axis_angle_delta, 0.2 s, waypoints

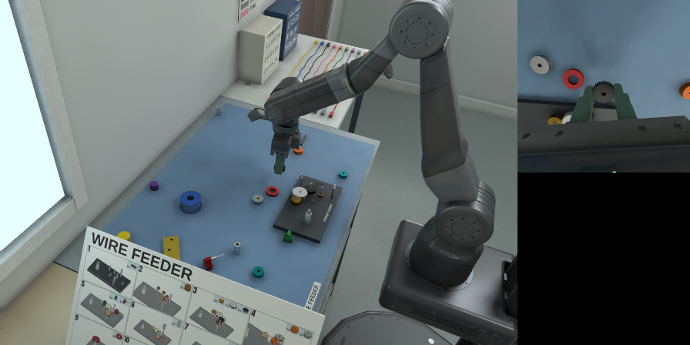R 525 -81 916, 1 0 -100, 18 -98 0, 28. Base. Camera 253 843 1688, 26 -72 -64, -92 -39 7

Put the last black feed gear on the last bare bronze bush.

position: -4.4 0.7 4.0; rotation: 0.03 1.00 0.06 0.2; gripper: 1.7
base: 0.0 0.0 0.0
